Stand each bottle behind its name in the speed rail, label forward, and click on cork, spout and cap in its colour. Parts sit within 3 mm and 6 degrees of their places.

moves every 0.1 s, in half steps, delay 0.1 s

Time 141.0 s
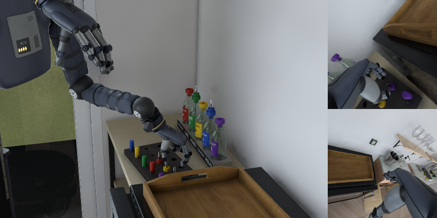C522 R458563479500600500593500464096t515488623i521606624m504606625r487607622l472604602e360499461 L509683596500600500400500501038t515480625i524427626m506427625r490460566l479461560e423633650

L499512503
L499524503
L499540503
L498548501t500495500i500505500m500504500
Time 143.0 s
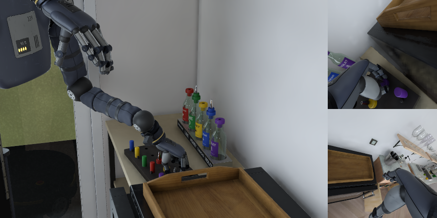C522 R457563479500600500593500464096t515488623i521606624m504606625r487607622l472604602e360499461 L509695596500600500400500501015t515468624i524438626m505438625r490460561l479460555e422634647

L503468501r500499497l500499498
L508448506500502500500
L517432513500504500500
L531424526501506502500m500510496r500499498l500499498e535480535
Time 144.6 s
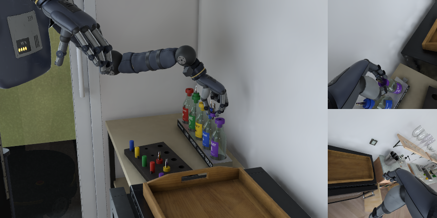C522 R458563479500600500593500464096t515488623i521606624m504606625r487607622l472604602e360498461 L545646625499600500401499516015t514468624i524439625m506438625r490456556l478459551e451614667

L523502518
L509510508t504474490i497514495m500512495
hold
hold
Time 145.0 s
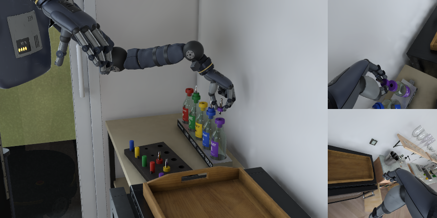C522 R458563479500600500593500464096t515488623i521606624m504606625r487607622l472604602e360498461 L550645629500600499402500518015t514468624i524439625m506438625r490456556l478459551e455611667

hold
hold
L497508499
L495514497499500498500
L495518497
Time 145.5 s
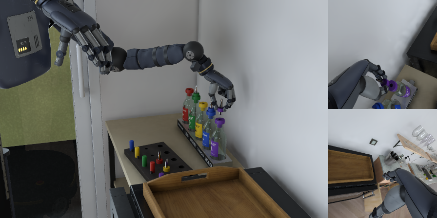C522 R458563479500600500593500464096t515488623i521606624m504606625r487607622l472604602e360498461 L550646629500600500402500518015t514468624i524439625m506438625r490456556l478459551e454612667

L497516499
L500514500
L500512500
L500510500
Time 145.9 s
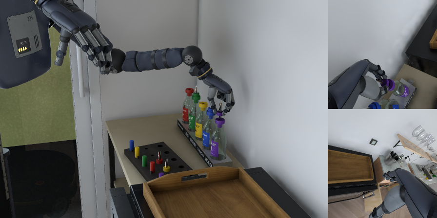C522 R457563479500600500593500464096t515488623i521606624m504606625r487607622l472604602e360498461 L550649629501600499402501518015t514468624i524439625m506438625r490456556l478459551e453613666

L500508500
hold
hold
Lt504473489i498515494
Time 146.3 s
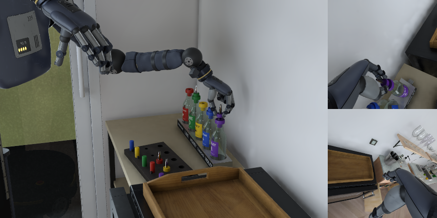C522 R457563479500600500593500464096t515488623i521606624m504606625r487607622l472604602e360498461 L550650629501600499402501518015t514468624i524439625m506438625r490456556l478459551e453613666

Lt505472488i497516494m500513494
L501504502t505470488i497517494m500514494
L499514503
L498524501
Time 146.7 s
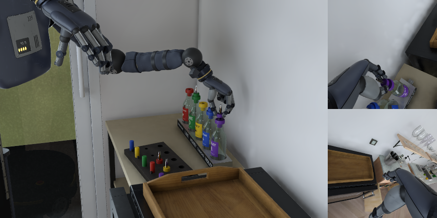C522 R457563479500600500593500464096t515488623i521606624m504606625r487607622l472604602e360498461 L550651629501600499402501518015t515468624i524439626m506438625r490456556l478459551e453613666

L496532501501500502500
L496536501501500504500
L496538501
L494544502502500506500t504470487i497516494
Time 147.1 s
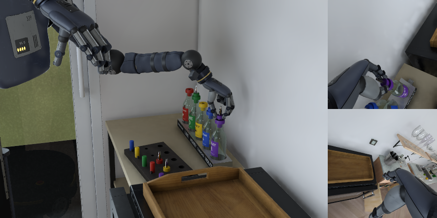C522 R457563479500600500593500464096t515488623i521606624m504606625r487607622l472604602e360498461 L550652629502600499402502518015t515468624i524439626m506437625r490456556l478459551e452614666

L495544504
hold
hold
L499524503
L501514502501500504500
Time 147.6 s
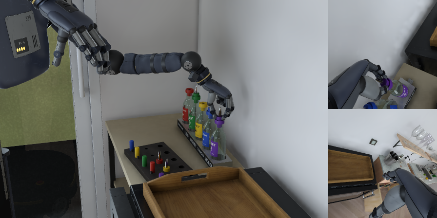C522 R456563479500600500593500464096t515488623i521606624m504606625r487607622l472604602e360498461 L550654629502600499402502518015t514468624i524439625m506437625r490456556l478459551e452614665

L501508502501500502500
L500502500t503477492i498512496m499511496
L500502500t501492498i499504499m500504499
L502500499501500504500t500501500i500499500m500499500
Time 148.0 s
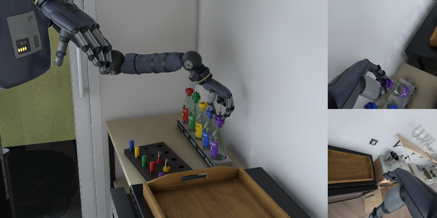C522 R457563479500600500593500464096t515488623i521606624m504606625r487607622l472604602e360499461 L550653629501600500402501518015t514468624i524439625m506437625r490456556l478459551e452614666

Lt500502500i500498500m500498500
L502498499t500499500i500501500m500500499
L500482500t500500499i500499500m500499500
L500462500t500505500i500493500m500494500r500501501l500500501
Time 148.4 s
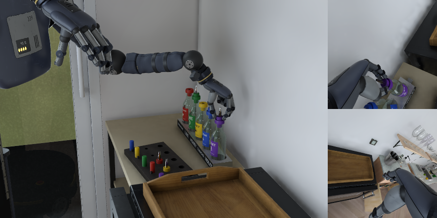C522 R458563479500600500593500464096t515488623i521606624m504606625r487607622l472604602e360498461 L550653629500600500402500518019t514471624i524437626m506436625r490456556l478459551e453614665

L500438500t501511499i499488499m500489500r500502504l500500503
L497428499500502500500t501509500i500491500m500493500l500501503
L490440489500504500500t501505500r500502506l501502506
L477466476501506502500r500501504l501501503
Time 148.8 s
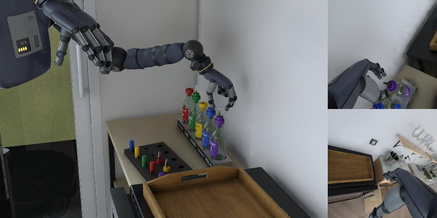C522 R457563479500600500593500464096t515488623i521606624m504606625r487607622l472604602e360498461 L550642629500600500402500518037t514479624i524428625m506427625r490458559l478459553e455611667

L461504458501510502500l500500503
L449532447500512500500r500500502l500500502
L441552441500514500500r500500502
L436560445500514500500t500499500r500500502
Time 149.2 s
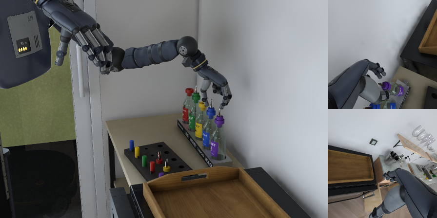C522 R458563479500600500593500464096t515488623i521606624m504606625r487607622l472604602e360498461 L542641621500600500403500525038t515480624i524427626m506427625r490459563l478460557e452612667

L430566453500514500500r500500502l501500501
L426568465500514500500
L421568477498514501500
L418568489498514501500
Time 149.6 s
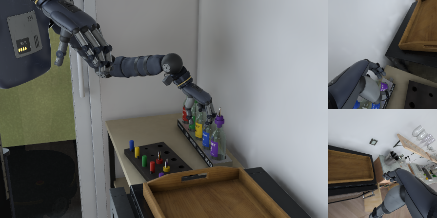C522 R458563479500600500593500464096t515488623i521606624m504606625r487607622l472604602e360498461 L528654611500600501406500535037t515479624i524427626m506427625r490459565l479460559e442618668

L418568499500514500500l500501501
L420568505500514500500
L431572508500514500500
L443574506501514502500
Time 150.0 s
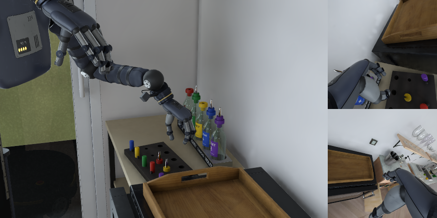C522 R457563479500600500593500465096t515488623i521606624m504606625r487607622l472604602e360498461 L510669610500600500410500544037t515479624i524427626m506427625r490459566l479461560e428620673

L463564504501510502500
L484548501500506500500
L496524501
hold
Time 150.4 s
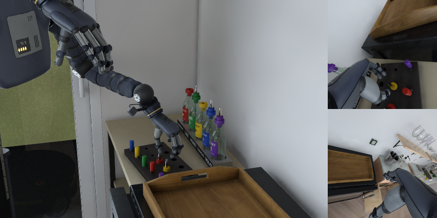C522 R457563479500600500593500464096t515488623i521606624m504606625r487607622l472604602e360498461 L502682611500600501414500551037t515479624i524427626m506427625r490459566l479461560e422620675

L500500500
hold
L500502500
L500512500498500501500
L502526499
L501540497
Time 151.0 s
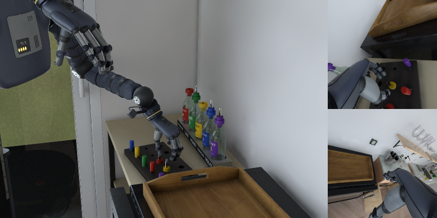C522 R457563479500600500593500464096t515488623i521606624m504606625r487607622l472604602e360498461 L502684611500600500414500551037t515479624i524427626m506427625r490459566l479461560e421621675

L499548498t500496500i500505500m500504500
L500544500i500506500
L500532500t500496500i500506499m500504500
L500518500t500496500i500506499m500504500
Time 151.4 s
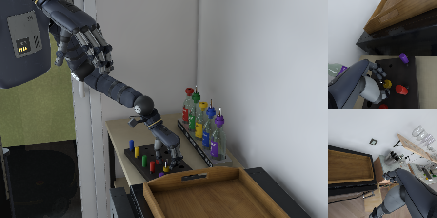C522 R458563479500600500593500464096t515488623i521606624m504606625r487607622l472604602e360498461 L502693611499600500414500551031t515476624i524431626m506430625r490459566l479461560e421623671

Li500505500m500504500
Lt500496500m500504500
Lt500496500i500504500m500504500
Lt500496500i500505500m500504500
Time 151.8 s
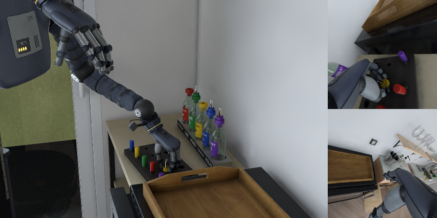C522 R458563479500600500593500464096t515488623i521606624m504606625r487607622l472604602e360498461 L502695611500600500414500551022t515473624i524437625m506435625r490459566l479461560e421623670

Lt500501500i500501500m500504500
Lm500505500
Lt501493498i499504499m500502499l500500499
Lt502480494i498510497m500506497r500500498l500499498
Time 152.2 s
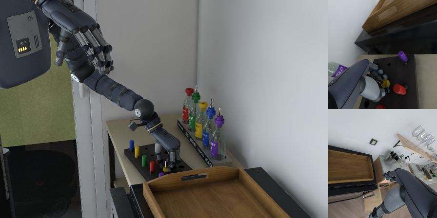C522 R457563479500600500593500464096t515488623i521606624m504606625r487607622l472604602e360498461 L502695611500600500414500551019t515473625i524438626m506439625r490459566l479461560e421623671

Lt502479494r500500497l501500497
Lt502479493i498510496m499508496l501499497
Lt502479493i498512496m499509496r500500497
L500498500t502478493r500500497l501500498
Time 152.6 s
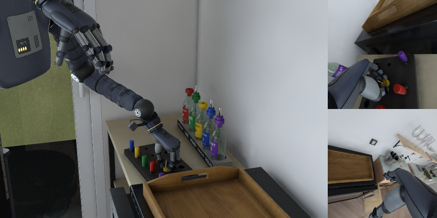C522 R457563479500600500593500464096t515488623i521606624m504606625r487607622l472604602e360498461 L502695611500600500414500551016t515470624i524439625m506439625r490460563l479461557e421623671

L500484500l500500498
L501466502500498500500t502477492m500510496r500500497l500500498
L506446511500496500500i497513495m500510495l500500498
L512432523500492500500t502476491r499499497l500499498
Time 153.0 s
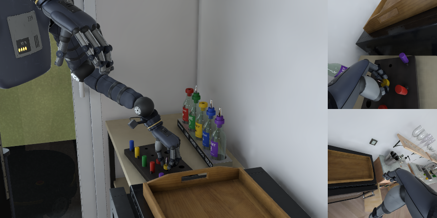C522 R458563479500600500593500464096t515488623i521606624m504606625r487607622l472604602e360498461 L502692611500600500414500550015t515469624i524439626m506439625r491460560l479460555e421623672

L526428542500490500500i497514495m500511495l500499498
L536432560500488500500t503475491
L544436572500488500500r500499498l500499499
L546442576501488502500t503474490m499512494l500499499
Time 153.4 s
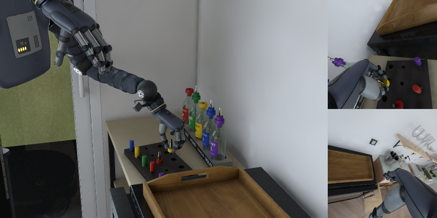C522 R457563479500600500593500464096t515488623i521606624m504606625r487607622l472604602e360498461 L507677619500600500410500544015t515469624i524439626m507439625r490459557l479459552e423617679

L546444578500488500500i497515494r500499499
L546446578500488500500t503473489r500498499
L546446578500488500500m499513494
L546446578500488500500t503472489i497516494
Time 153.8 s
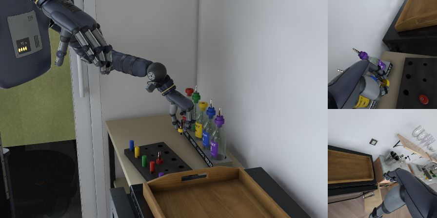C522 R458563479500600500593500464096t515488623i521606624m504606625r487607622l472604602e360498461 L517665635500600500407500536015t515469624i524440625m506439625r490458556l478458551e427608687

L546446578500488500500
L546446578500488500500t504472488
L546444578502488499500
L546446578502488499500
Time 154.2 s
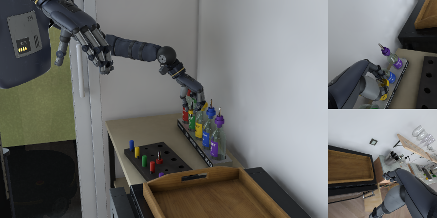C522 R458563479500600500593500464096t515488623i521606624m504606625r487607622l472604602e360498461 L527654652500600499404500528015t514469624i524439626m505439625r490457556l478458551e431598693

L545454574500488500500
L540466565500490500500
L528488548500494500500
L516508529502496499500
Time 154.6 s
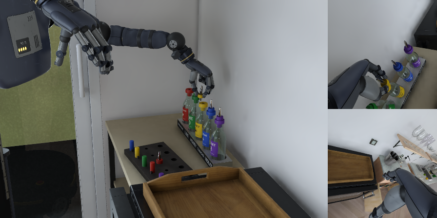C522 R457563479500600500593500464096t515488623i521606624m504606625r487607622l472604602e360498461 L536644667500600499402500520014t515468624i524439626m505439625r490457556l478458551e436592695

L506510513
L503504503
L500500500500500500500
hold
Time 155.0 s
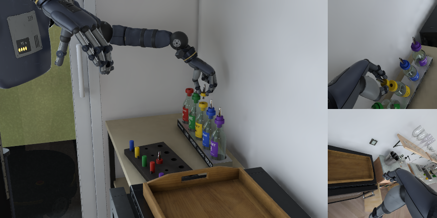C522 R458563479500600500593500464096t515488623i521606624m504606625r487607622l472604602e360498461 L539645671500600500402500518014t515468624i524439626m505439625r490457556l478458551e437592694

hold
L499506498497500497500
L497514497496500495500
L496518499
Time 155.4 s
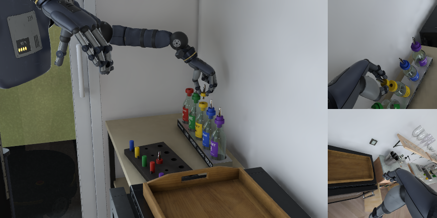C522 R458563479500600500593500464096t515488623i521606624m504606625r487607622l472604602e360498461 L539646671501600499402501518014t515468624i524439626m505439625r490457556l478458551e437592694

L498516501499500498500t503473489i497517493m500514493
L500514500
L501512497
L500510500
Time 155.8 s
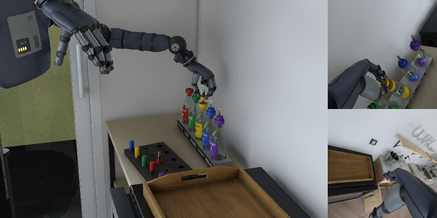C522 R457563479500600500593500464096t515488623i521606624m504606625r487607622l472604602e360498461 L538649671502600498402503518015t515468624i524439626m506439625r490457556l478458551e436594693

L500508500
hold
hold
hold
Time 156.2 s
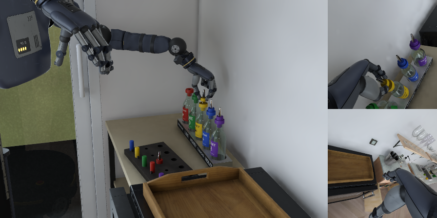C522 R457563479500600500593500464096t515488623i521606624m504606625r487607622l472604602e360498461 L538650671503600498402503518015t515469624i524440625m506439625r490457556l478458551e436595693

L498514501
L498526501
L496532501499500503500
L497534503499500504500
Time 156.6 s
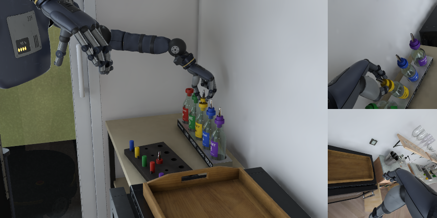C522 R457563479500600500593500464096t515488623i521606624m504606625r487607622l472604602e360498461 L538652671503600498402503518015t515469624i524440625m506439625r490457556l478458551e436596693

L497538503
L495544504t504471488i497515494m500513494
L495544504500500506500
hold
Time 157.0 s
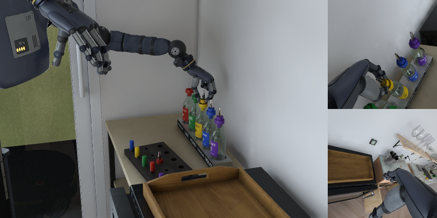C522 R456563478500600500593500464096t515488623i521606624m504606625r487607622l472604602e360498461 L538653671503600498402504518015t514469624i524440625m506439624r490457556l478458551e436597692

hold
hold
L495546504
L493550504
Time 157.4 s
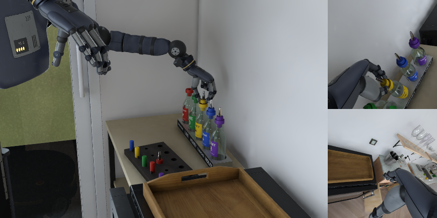C522 R456563478500600500593500465096t515488623i521606624m504606625r487607622l472604602e360498461 L538653671503600498402503518015t514469623i523440625m506439624r490457556l478458551e437597692

hold
hold
hold
L497530503
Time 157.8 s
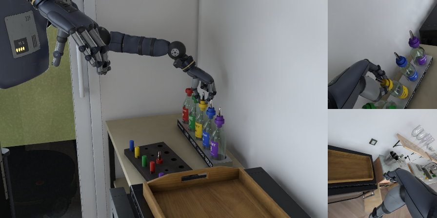C522 R456563478500600500593500464096t515488623i521606624m504606625r487607622l472604602e360498461 L538654671503600498402504518015t514469623i523440625m506439624r490457556l478458551e436597692

L498518501501500504500
L500510500
L500504500t503478492i498512496m499510496
L500500500501500504500t501492498i499504499m500504499
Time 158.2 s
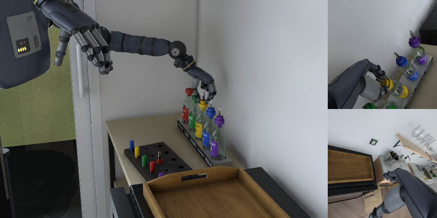C522 R457563479500600500593500464096t515488623i521606624m504606625r487607622l472604602e360499461 L538653671502600498402503518015t514469623i523440625m506438624r490457556l478458551e436597692

L500500500504500505500t500501500i500499500m500499500
Lt500502500i500498500m501498500
L500498500t500499500i500501500m500500499
L500482500t500500499i500500499m500499500
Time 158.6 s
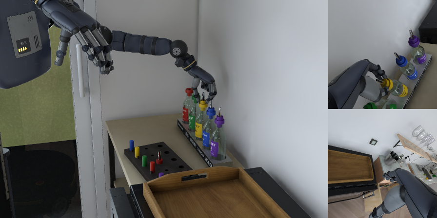C522 R458563479500600500593500464096t515488623i521606624m504606625r487607622l472604602e360498461 L538653671500600500402500518019t514471624i524437625m506437625r490457556l478458551e437596692

L500462500t500505500i500493500m500494500r500501501l500500501
L502438499500502500500t501510500i500488499m500489500r500502504
L496430495500504500500t501508501i500490501m500492501r500501503l501502505
L484446484500510500500r500502506l500501503
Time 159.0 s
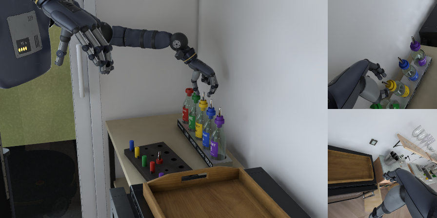C522 R458563479500600500593500464096t515488623i521606624m504606625r487607622l472604602e360498461 L538644671500600500402500519033t515477624i524429625m506429625r490458558l478458552e437593694

L469478468500516500500r500501504l501502505
L452510450500524500500i500501500l501501504
L442534437498530501500t500499500r500500502l501501504
L435550431498534501500r500500502l500500502
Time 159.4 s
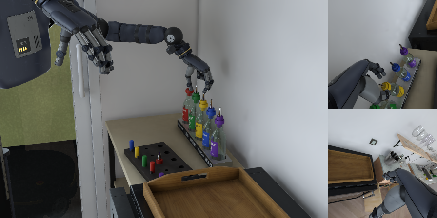C522 R458563479500600500593500464096t515488623i521606624m504606625r487607622l472604602e360498461 L531641663500600500405500532038t515480624i524427626m506427625r490459563l479461558e434589697

L435554431500534500500r500500502
L436558432500534500500r500500502
L438562432498536501500
L438564432498536501500
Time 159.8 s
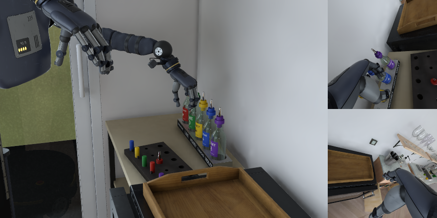C522 R457563479500600500593500464096t515488623i521606624m504606625r487607622l472604602e360498461 L517653648500600500416500555037t515479624i524427626m506427625r490459565l478461559e427594697

L439564434500534500500
L440566438500534500500
L442568439500534500500
L446572444498534501500
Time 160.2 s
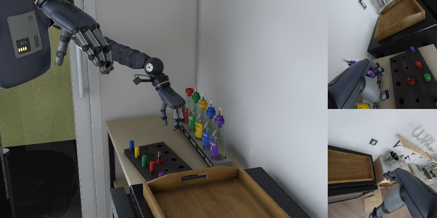C522 R458563479500600500593500464096t515488623i521606624m504606625r487607622l472604602e360498461 L504667634500600500433500574037t515479624i524427626m506427625r490459566l479461559e424599694

L455572452498532501500
L471562468500524500500
L484546482500514500500
L494526494
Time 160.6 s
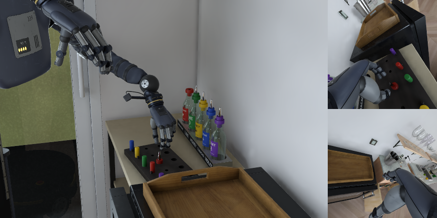C522 R458563479500600500593500464096t515488623i521606624m504606625r487607622l472604602e360498461 L496681626500600500450500586037t515479624i524427626m506427625r490459566l479461559e424605690

hold
hold
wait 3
L501498502
hold
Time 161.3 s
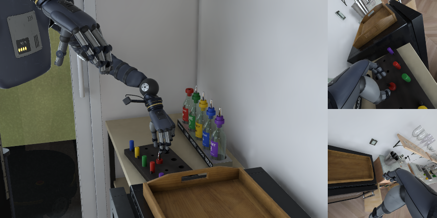C522 R458563479500600500593500464096t515488623i521606624m504606625r487607622l472604602e360498461 L495683625500600500451500587037t515479624i524427626m506427625r490459566l479461559e424607689

hold
hold
L500514500
L500528500
